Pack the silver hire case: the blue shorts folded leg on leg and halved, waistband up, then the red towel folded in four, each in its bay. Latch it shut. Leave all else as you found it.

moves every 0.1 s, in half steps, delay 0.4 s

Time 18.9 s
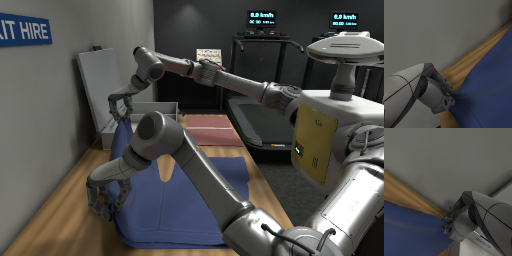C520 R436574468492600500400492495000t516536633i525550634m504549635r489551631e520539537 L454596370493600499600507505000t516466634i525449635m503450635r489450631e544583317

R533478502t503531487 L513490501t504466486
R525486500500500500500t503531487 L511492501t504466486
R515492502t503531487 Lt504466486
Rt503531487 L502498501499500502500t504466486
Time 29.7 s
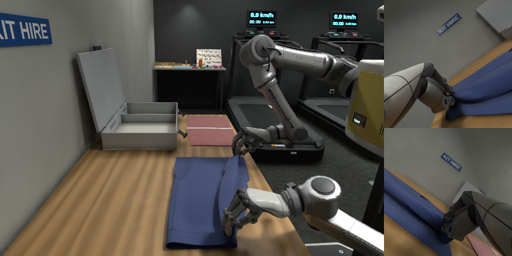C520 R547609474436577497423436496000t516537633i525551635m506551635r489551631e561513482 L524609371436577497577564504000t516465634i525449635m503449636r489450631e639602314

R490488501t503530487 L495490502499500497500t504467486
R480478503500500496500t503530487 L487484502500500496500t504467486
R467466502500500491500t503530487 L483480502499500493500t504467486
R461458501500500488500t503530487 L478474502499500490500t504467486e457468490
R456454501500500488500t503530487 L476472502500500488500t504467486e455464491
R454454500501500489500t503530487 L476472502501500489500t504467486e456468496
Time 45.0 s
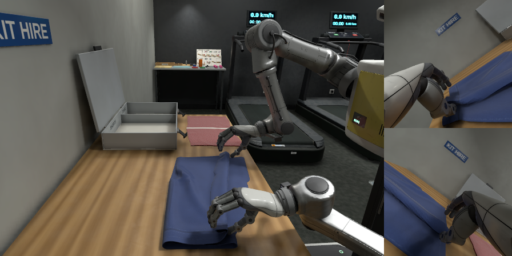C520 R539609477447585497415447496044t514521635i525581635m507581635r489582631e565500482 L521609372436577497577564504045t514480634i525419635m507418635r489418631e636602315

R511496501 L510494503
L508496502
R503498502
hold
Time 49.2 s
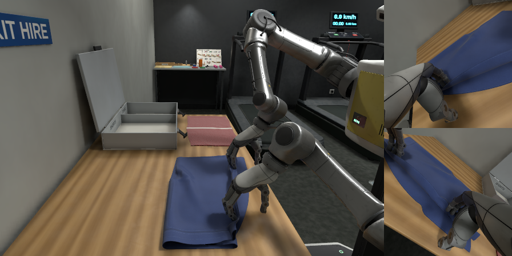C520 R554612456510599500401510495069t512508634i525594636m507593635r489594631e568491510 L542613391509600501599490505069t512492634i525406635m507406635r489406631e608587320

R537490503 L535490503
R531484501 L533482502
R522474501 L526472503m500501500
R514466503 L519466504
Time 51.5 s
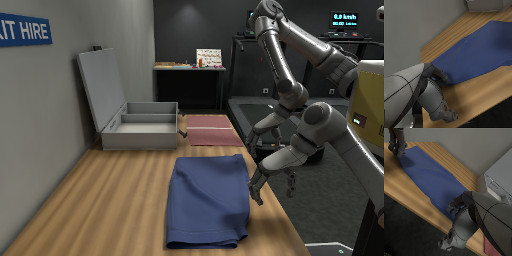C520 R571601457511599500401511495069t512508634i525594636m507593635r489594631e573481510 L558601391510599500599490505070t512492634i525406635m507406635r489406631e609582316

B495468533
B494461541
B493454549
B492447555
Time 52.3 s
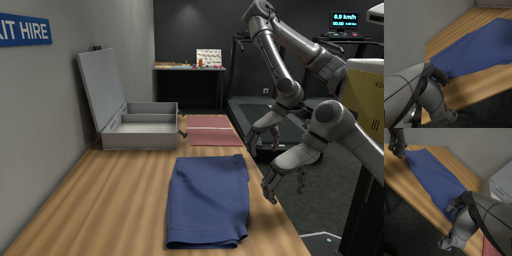C520 R571601461511599502403511480069t512508634i525594636m507593635r489594631e565481514 L567601394510599502598490520070t512492634i525406635m507406635r489406631e629582327

B491431572
B491430572
B491432571
B492434569
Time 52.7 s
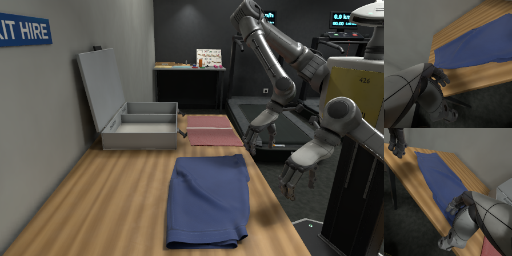C520 R570601466510599504408511462069t512508634i525594636m507593635r489594631e554481517 L580601400509599504592490538070t512492634i525406635m507406635r489406631e653582347

B492437566
B492442562
B492446557
B493451551
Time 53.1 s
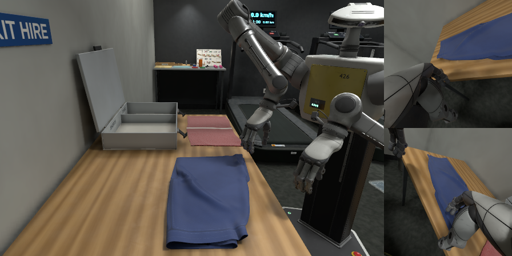C520 R568601473509599506419511442069t512508634i525594636m507593635r489594631e541481518 L592600410508600506581490557070t512492634i525406635m507406635r489406631e675582374

B494459543
B495466536
B495473528
B496481520
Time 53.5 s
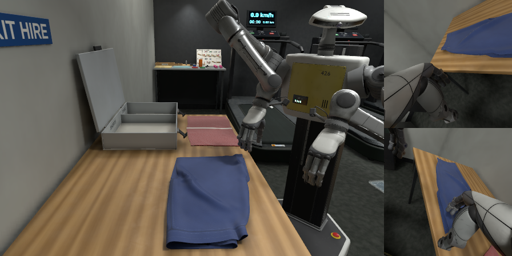C520 R564601477508599508431511428069t512508634i525594636m507593635r489594631e530481517 L600601420507600507569490572070t512492634i525406635m507406635r489406631e689582401

B498490511
hold
hold
hold
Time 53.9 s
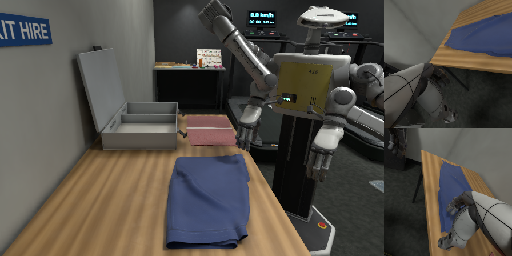C520 R562601479507599508440511421069t512508634i525594636m507593635r489594631e523481515 L604601427506599508560490579070t512492634i525406635m507406635r489406631e695582418

hold
hold
hold
R503502502499504497500
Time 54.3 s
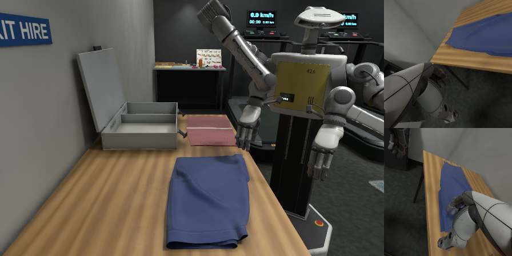C520 R562601479507599509442511419069t512508634i525594636m507593635r489594631e522481514 L605601428506599508558490581070t512492634i525406635m507406635r489406631e696582421

R510504503502512492500
R515508506503520486500
R522510505505530480500
R529514505507540474500
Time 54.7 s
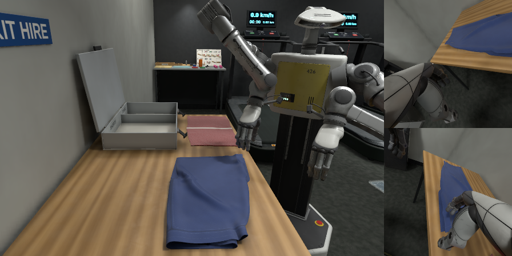C520 R562601479507599508442511419069t512508634i525594636m507593635r489594631e522481514 L605600428506600508558490581070t512492634i525406635m507406635r489406631e696582420

R537514504509550468500
R544512504512558463500
R550510501514566458500
R556506495519576453500
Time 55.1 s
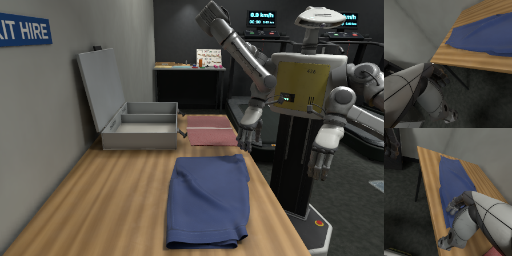C520 R566602480518598509432519430069t512508634i525594636m507593635r489594631e520485514 L605601428506599508558490581070t512492634i525406635m507406635r489406631e696582420

R560500488526586450500
R559492480529594448500e456580512
R556484469537600445500e454590518
R549476461544606442500e455594523
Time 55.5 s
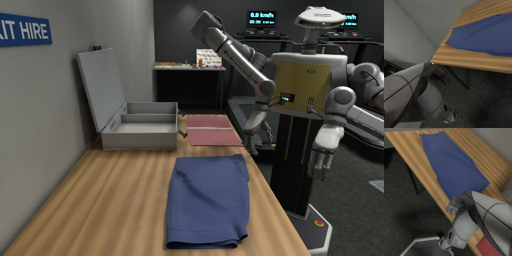C520 R577605480546588503417545467069t512508634i525594636m507593635r489594631e515494513 L605601428506600508558490581070t512492634i525406635m507406635r489406631e696582420

R540466449552610440500e457598528
R525458438562614438500e462602531
R504454427571614434500e461604540
R481452419578612429500e466610548
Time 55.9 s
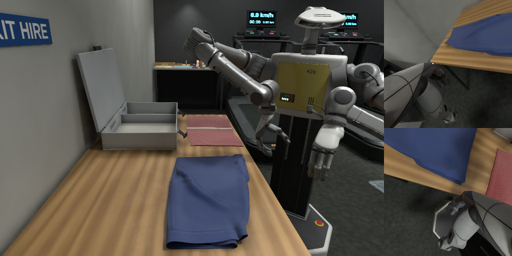C520 R591603474570568478441573535069t512508634i525594636m507593635r489594631e507510514 L605601428506600508558490581070t512492634i525406635m507406635r489406631e696582420

R454452410584608423500e472606551
R427452402584604419500e477604558
R397450394580600414500e482596561
R365450388569596413500e488580555
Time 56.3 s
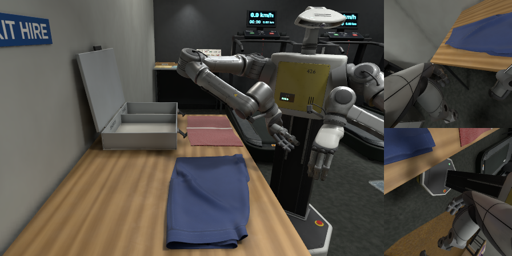C520 R596593459563555446527549583069t512508634i525594636m507593635r489594631e499529520 L605600428506600508558490581070t512492634i525406635m507406635r489406631e696582420

R337454381554594420500e492564548
R316456379538596432500e493540537
R307460385527596451500e494518527
R315470405525588472500e497502510
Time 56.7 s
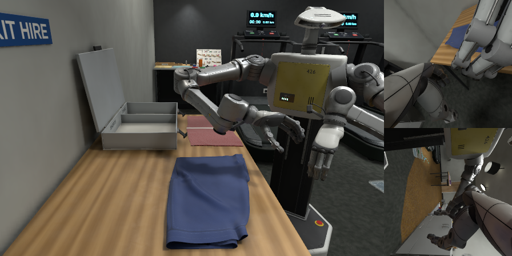C520 R584584440551561440585476548069t512508634i525594636m507593635r489594631e494549530 L605600428506600508558490581070t512492634i525406635m507406635r489406631e696582420

R336482436524578490500e496494503
R358492462528566499500
R384502486535554503500e499486493
R404510504539546504500e500486491
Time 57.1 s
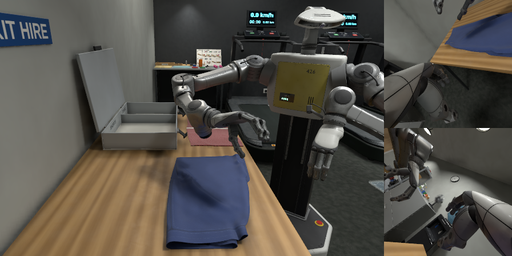C520 R541573410536561429556425464069t512508634i525594636m507593635r489594631e492555538 L605601428506599508558490581070t512492634i525406635m507406635r489406631e696582420

R425518520542536503500e500484491
R443518532542528503500e499478493
R461518540541520500500e500480491
R475516545539512499500e500478491
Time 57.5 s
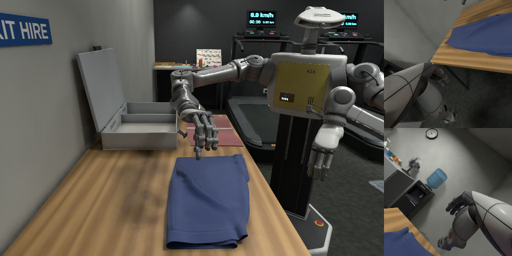C520 R507573400506576435525436428069t512508634i525594636m507593635r489594631e491550538 L605601428506600508558490581070t512492634i525406635m507406635r489406631e696582420

R487512548538506498500e500476491
R497508546536504497500e502482492
R503506543531500497500e502484488
R508502539527498497500e502484488
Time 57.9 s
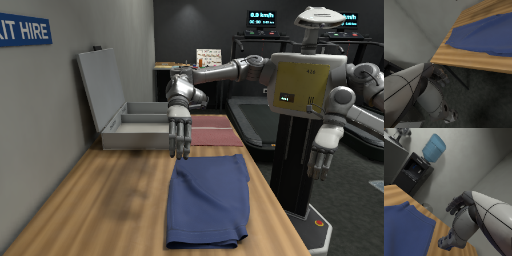C520 R493579407496592461507462408069t512508634i525594636m507593635r489594631e491546538 L605600428506599508558490581070t512492634i525406635m507406635r489406631e696582420

R507500533523496497500e503488490
R506498526517496498500
R506498517510498499500
R506498510505500498500
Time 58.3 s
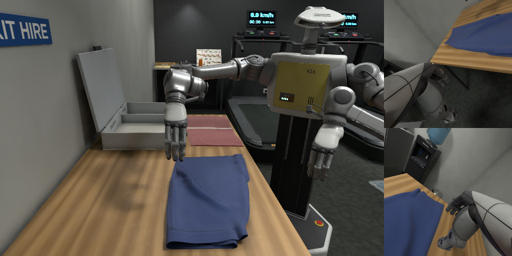C520 R492582418498599486503487401069t512508634i525594636m507593635r489594631e490542538 L605601428506599508558490581070t512492634i525406635m507406635r489406631e696582420

hold
hold
hold
hold
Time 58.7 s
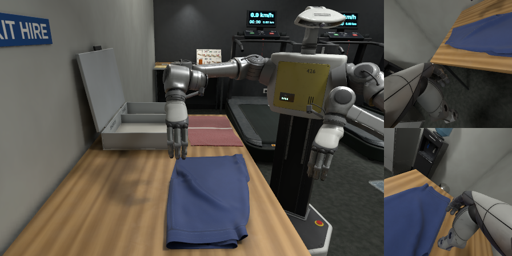C520 R493583424500600499505499400069t512508634i525594636m507593635r489594631e490539538 L605601428506599508558490581070t512492634i525406635m507406635r489406631e696582421

hold
R502496501
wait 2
R502502501 L488494500500494500500e484484488
R503506499 L473488499497488501500e464468478
R503512499 L458484497497482501500e448454471
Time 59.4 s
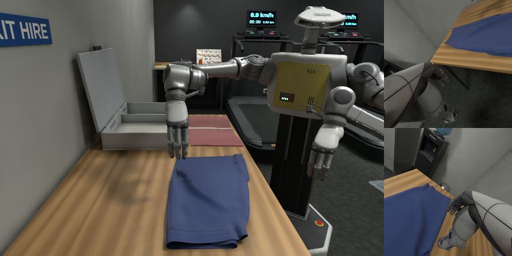C520 R493583424500600500505500400069t512508634i525594636m507593635r489594631e490539538 L605601428506599508558490581070t512492634i525406635m507406635r489406631e696582421

R503516499 L447482496496476503500e437446469
R503516499499498502500 L443482496496476503500e431442473
R503516499 L443484496496474503500e428442478
R503518499 L443486496496474503500e426442484
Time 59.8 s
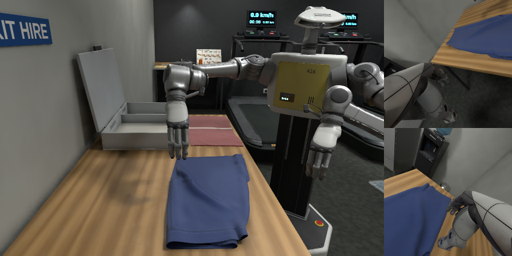C520 R494583424500600500505500400069t512508634i525594636m507593635r489594631e491539537 L602599428505600508555491583070t512492634i525406635m507406635r489406631e692578418

R503518499 L443488496496474503500e426442489
R503518499 L442494497496476503500e428446494
R503516499 L441496499496478503500e428444498
R503514499 L441498499496482503500e430442502
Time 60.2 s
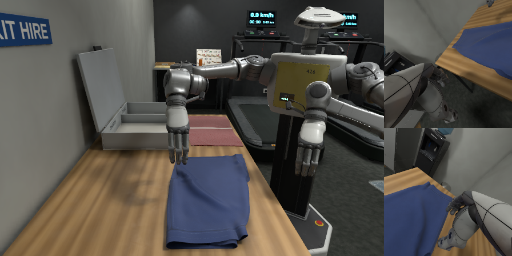C520 R494587423500600500506500400069t512508634i525594636m507593635r489594631e491541537 L589596426503600506538493592070t512492634i525406635m507406635r489406631e677566412

R504516500 L443500500497486501500e435440505
R504514500 L443504500497488501500e437446511
R503512499 L443506500497488501500e437448515
R503514499 L444508501499488502500e435448518
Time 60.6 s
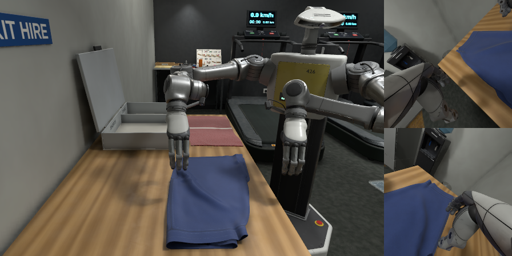C520 R494591423500600500506500400069t512508634i525594636m507593635r489594631e491544536 L576595425501600504520496598070t512492634i525406635m507406635r489406631e661553410

R503516499 L443510500499488502500e439472523
R504516497 L445512499496488503500e437498527
R505520498 L447518500496486503500
R504534500 L453530501499488502500
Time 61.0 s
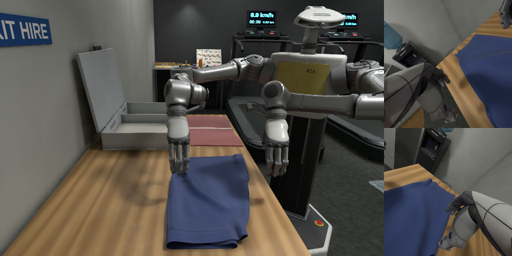C520 R494595422500600500506500400069t512508634i525594636m507593635r489594631e491545536 L563597425501600502510498600070t512492634i525406635m507406635r489406631e646541413

R504544500 L463540500499490502500
R504546497 L475544500
R505544498 L486546501
R504536500 L495538502499500502500
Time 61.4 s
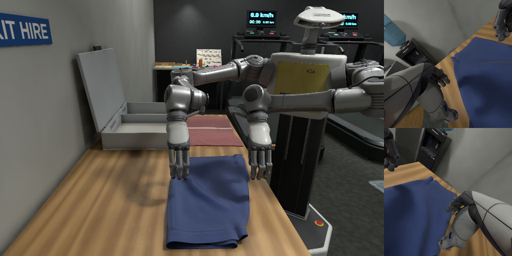C520 R494599422500600500506500400069t512508634i525594636m507593635r489594631e492548536 L550600424501600500500500600070t512492634i525406635m507406635r489406631e633538418

R503524502 L500524500
R503512502 L502512501
hold
hold
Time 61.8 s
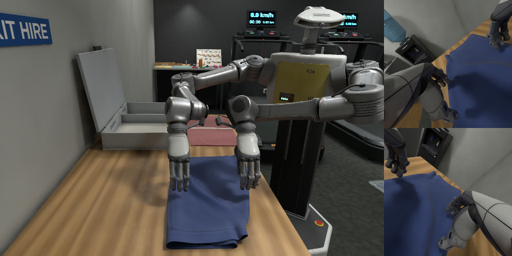C520 R495610421500600500506500400069t512508634i525594636m507593635r489594631e493554535 L543610424501600500495500600070t512492634i525406635m507406635r489406631e626544423

hold
hold
L504498500
R504496500
hold
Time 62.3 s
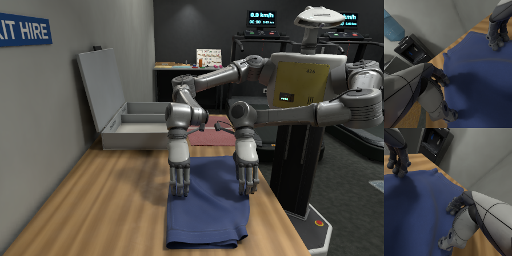C520 R495614422500600500506500400069t512508634i525594636m507593635r489594631e494556535 L543613424500600500495500600070t512492634i525406635m507406635r489406631e625547423

L503498499
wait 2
R502500501 L503500502
R502504501 L503502502
R503506502 L502502501
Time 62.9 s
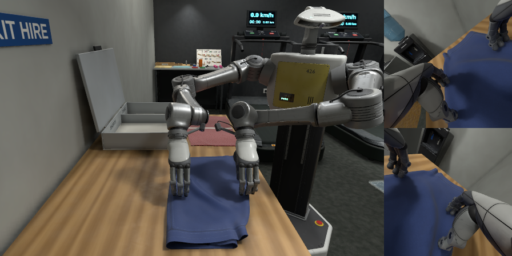C520 R495613421500600500506500400069t512508634i525594636m507593635r489594631e494556535 L543613424500600500495500600070t512492634i525406635m507406635r489406631e626547423

R503506502 L503502499
R503506499
R503506499 L503502502
R502506501 L502502501
R503506502 L502502501
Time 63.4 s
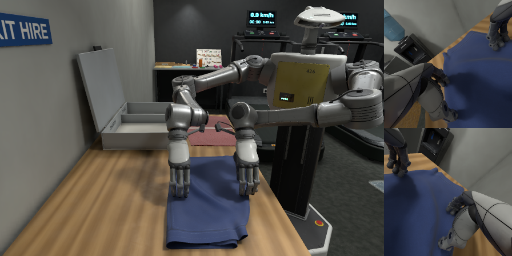C520 R495615421500600500506500400069t512508634i525594636m507593635r489594631e494556535 L543614424500600500495500600070t512492634i525406635m507406635r489406631e626547423

R503506502m500501500 L503502499
Rt500501499 L503502499
R502508501 L503502499
L502504501
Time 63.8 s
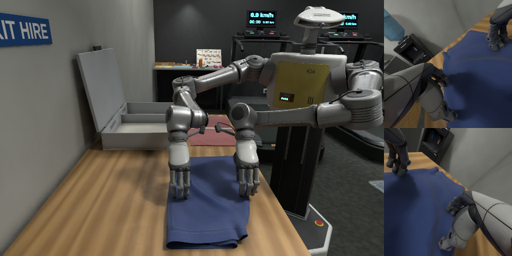C520 R495616421500600499506500400069t511507634i525593636m507593635r489594631e494557535 L543615424500600500495500600070t512492634i525406635m507406635r489406631e626548423

Rt500502500
L503502499
Rm499502501 L503502499
Rt500503501i500501500
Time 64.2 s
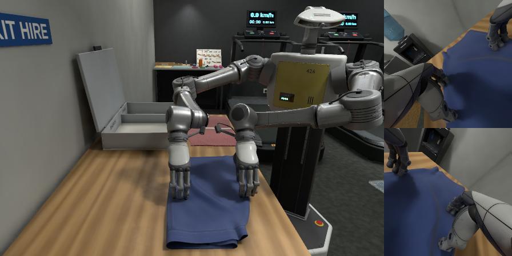C520 R495616421499600499506499400070t511507633i525593635m507593635r489594631e494558535 L543615424500600500495500600070t512492634i525407635m507406635r489406631e626548423

Li500500501
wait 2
Rm500502500 L503502499
Rt501503500 L503504499
Li501499500m499500500
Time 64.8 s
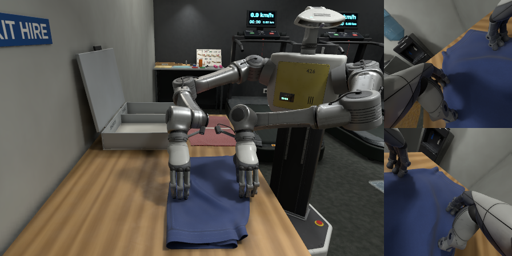C520 R495616421499600499506499400070t512507634i525593635m506593635r489594631e494558535 L543616424500600500495500600069t512492634i525407636m507406635r489406631e626549424

Rm500502501
R502508501 L503504499
hold
Rt501503500 Li500499499
Lt500499500
L502504501
Rt501504500i500497500m500497500r500497500 Lt501496500i500503500m500503500r500503500
Rt501505500i500495500m500495500r500495500 L503506499t501495500i500506500m500505500r500505500
Ri500495500m500495500r500495500 Lt501495500r500505500
Rt501505500i500495500m500495500r500495500 Lt501495500i500506500m500505500r500505500
Rt501505500i500495500m500495500r500495500 Lt501495500i500506500m500505500r500505500
Rt501506500i500495500m500495500r500495500 Lt501495500r500505500
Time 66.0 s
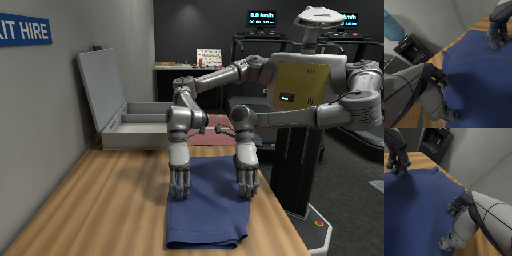C520 R495616421499600499506499400068t512508634i525593635m506592635r489592631e494558534 L543616424500600499495501600067t512491634i525407635m506407635r489408631e626549424

Ri500495500m500495500r500495500 Lt501495500i500505500m500505500r500505500
Rt501506500i500495500m500495500r500495500 Lt501495500i500505500r500505500
Ri500495500m500495500r500495500 Lm500504500r500505500
Rt501506500i500495500m500495500r500495500 Lt501495500i500504500m500504500r500505500
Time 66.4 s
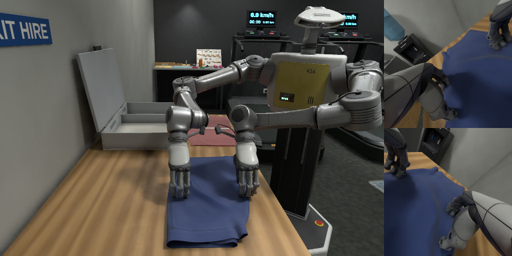C520 R495616421499600499506499400062t512510634i525588635m506588635r489586631e494558534 L543616424500600499495501600060t512488634i525412635m506412635r489414631e626549424

Ri500495500m500495500r500495500 Lt501495500i500505500m500504500r500505500
Rt501506500i500495500m500495500r500495500 Lm500504500r500505500
Ri500495500m500495500r500495500 Lt501495500i500504500m500504500r500505500
Rt501506500i500495500m500495500r500495500 Lt501495500i500504500m500504500r500505500
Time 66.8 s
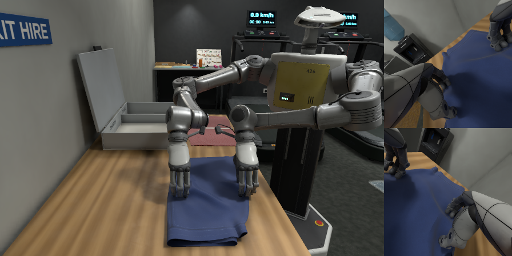C520 R495616421499600499506499400055t512513634i525585635m507583635r489579631e494558534 L543616424500600499495501600054t513485634i525415635m506416635r489421631e626549424

Ri500495500m500495500r500495500 L502504501t501495500i500504500m500504500r500505500
Rt501506500i500494500m500495500r500495500 Lt501495500i500504500m500504500r500505500
Rt501506500i500494500m500495500r500494500 L502506501t501495500i500504500m500504500r500505500
Rt501506500i500494500m500495500r500494500 Lt501495500i500504500m500504500r500505500
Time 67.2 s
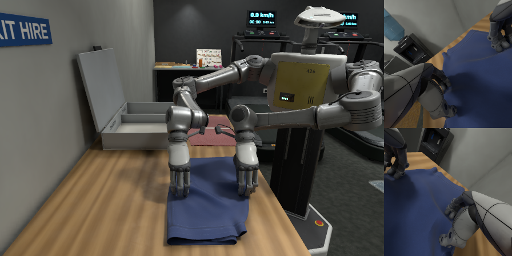C520 R495616421499600499506499400048t513515634i525581636m507578635r489573632e494558534 L543616424500600499495501600047t513483634i525419635m506420635r489427631e626549424

Rt501506500i500493500m500495500r500494500 Lt501494500i500504500m500504500r500505500
Rt501506500i500493500m500495500r500494500 Lt501494500i500504500m500504500r500505500
Rt501507500i500493499m500494500r500494500 Lt501494500i500504500m500504500r500506500
Rt501507500i500492499m500494500r500494500 Lt501494500i500504500m500504500r500506500
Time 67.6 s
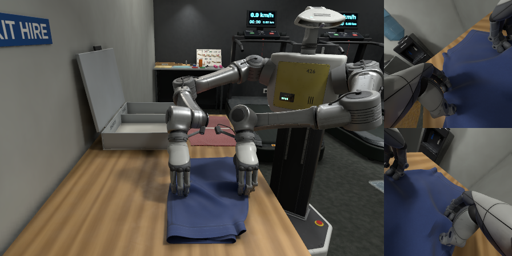C520 R495616421499600499506499400040t513518634i525576636m507573635r489566632e494558534 L543616424500600499495501600040t514480634i525422635m507424635r489434631e626549424

Rt501508500i500493500m500494500r500494499 Lt501493500i500504500m500504500r500506500
R503508504t501508500i500494500m499494500r500494499 Lt501493500i500504500m500504500r500506500
Rt501509500i499493500m499494500 Lt501493499i500504500m500505500r500505499
Rt502509499i499493499m500494499 Lt501492499i500504500m500505500
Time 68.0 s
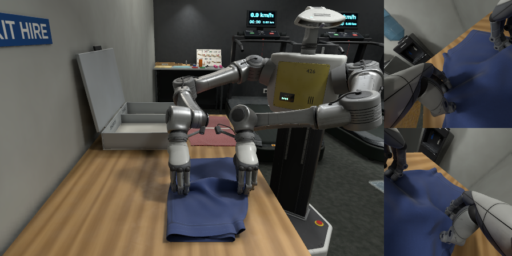C520 R495616421499600499506499400031t514521634i525569636m507568636r489558632e494558534 L543616424500600500495500600032t514475634i525426635m507428635r489441632e626549424

Rt501505499i500493499m500493499 Li500504500m500505500
Ri500493499m500494499 L503504502t501494500i500504500m500505500r500501500
Ri500493499m500494499 Lt501494500i500504500m500505500
Ri500494499m500494499 L503506499t501494500i500504500m500505500
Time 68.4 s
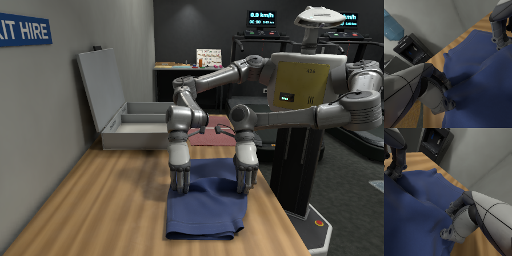C520 R495616421499600499506499400019t514526635i525562636m506561636r489552631e494558534 L543616424500600500495500600022t515470634i525431635m507433635r489447631e626549424

Rt501506499m500499499 Lt501497499i500505500m500506499
Rt502518496i498492497m499496498 Li500505500m500506499
Rt503531491i496486494m499492496 Li500505500m500506499
Rt504537486i495482491m499490495 Li499506500m500506500
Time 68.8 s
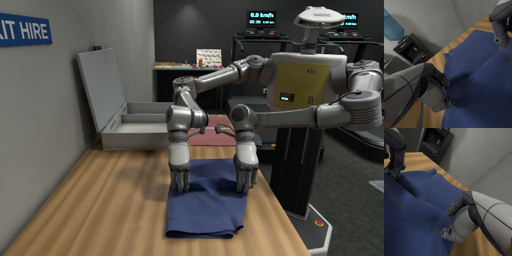C520 R495616421499600499506499400013t515527635i525556636m507556636r489551631e494558534 L543616424500600500495500600014t516466635i525435635m507438636r489448631e626549424

Rt504535486i495482491m499489495 Li499506500m499501500
R501510503t504534486i495481491 Lt501496500i499507499m499500499
Rt504534486m499488494 Lt501491498i499506498m499505498
Rt504535486i495480491m499487494 L503506502t502478494i498512495m500509497
